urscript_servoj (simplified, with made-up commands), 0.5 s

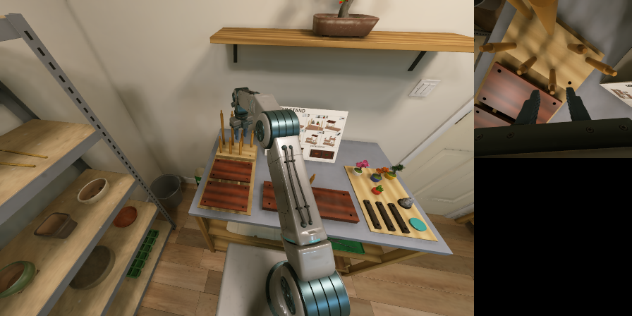R joints -19 52 4 56 -4 73 -16, 680 244 176, 0 0 -100, 64 -77 0, 40. Torso joints 529. Base. Camera 2 162 721, 68 10 -73, 15 -99 0
servoj([-0.3399, 0.8989, 0.0782, 0.9731, -0.0650, 1.2718, -0.2811])
rq_move(162)
set_torso([0.529])
set_base([0.000, 0.000, 0.0000])

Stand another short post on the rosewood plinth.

servoj([-0.3342, 0.9596, 0.0816, 1.0493, -0.0659, 1.1341, -0.2890])
rq_move(190)
set_base([0.000, 0.000, 0.0001])
